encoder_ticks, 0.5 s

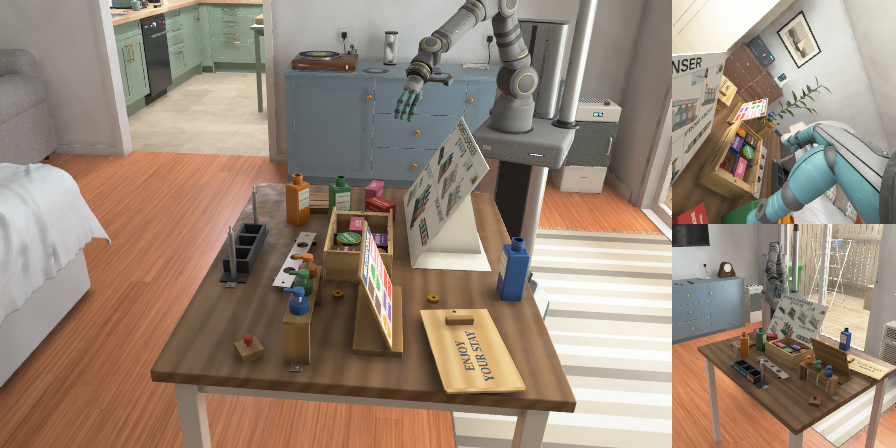R joints 46 18 23 101 57 17 -85, 585 -187 299, 33 -11 -94, 94 10 32, 81, tips 13 -10 103, 17 89 104, 3 90 105. Torso joints 577. Base. Camera 1936 325 692, -79 -42 -44, -47 88 1
2577,2248,2306,3201,2701,2247,1086,81,13,-10,103,17,89,104,3,90,105,577,0,0,2048

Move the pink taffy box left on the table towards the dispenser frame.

2599,2360,2142,3004,2449,2566,1243,81,12,-11,103,17,89,104,3,90,105,577,0,0,2048
